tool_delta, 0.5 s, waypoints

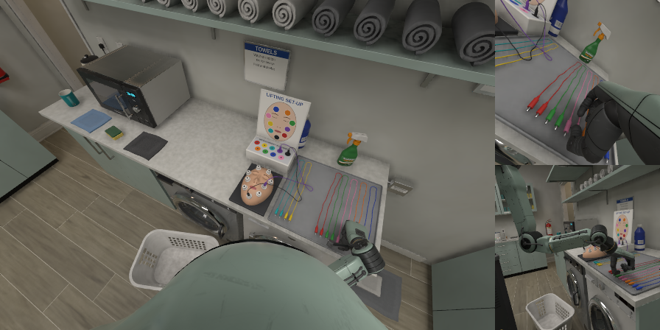R 402 875 274, 1 100 4, 47 -4 88, 10, tips 22 36 128, 24 77 131, 8 52 90, -14 48 80. Base. Camera 911, 0 80 61, 100 0 0

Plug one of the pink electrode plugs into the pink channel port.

R504499526500500501506t500497501i499503500m500500500r500500500 B500500500
